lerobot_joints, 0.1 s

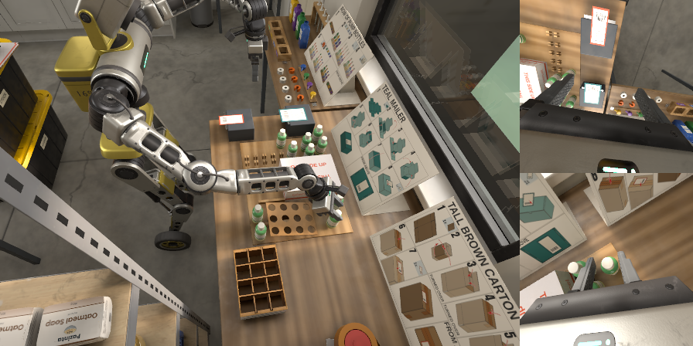R joints 66 36 -62 45 -133 47 30, 704 -413 119, 64 -19 -74, -28 -96 0, 41. L joints 104 28 -90 92 -77 96 -116, 455 97 294, 0 0 -100, 0 100 0, 110. Torso joints 446. Base. Camera 388 -794 948, 7 54 -84, 100 -7 4
{"right_j1.pos": 65.7, "right_j2.pos": 35.8, "right_j3.pos": -61.6, "right_j4.pos": 45.1, "right_j5.pos": -133.0, "right_j6.pos": 47.2, "right_j7.pos": 30.2, "right_grip.pos": 37, "left_j1.pos": 104.2, "left_j2.pos": 28.2, "left_j3.pos": -90.0, "left_j4.pos": 91.7, "left_j5.pos": -77.2, "left_j6.pos": 96.3, "left_j7.pos": -115.7, "left_grip.pos": 100, "t1.pos": 445.7, "forward.pos": 0.0, "left.pos": 0.0, "turn_left.pos": 0.0}

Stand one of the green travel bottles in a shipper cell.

{"right_j1.pos": 64.8, "right_j2.pos": 35.1, "right_j3.pos": -61.8, "right_j4.pos": 43.9, "right_j5.pos": -133.3, "right_j6.pos": 45.6, "right_j7.pos": 30.4, "right_grip.pos": 37, "left_j1.pos": 104.2, "left_j2.pos": 28.2, "left_j3.pos": -90.0, "left_j4.pos": 91.7, "left_j5.pos": -77.2, "left_j6.pos": 96.3, "left_j7.pos": -115.7, "left_grip.pos": 100, "t1.pos": 445.7, "forward.pos": 0.0, "left.pos": 0.0, "turn_left.pos": 0.0}
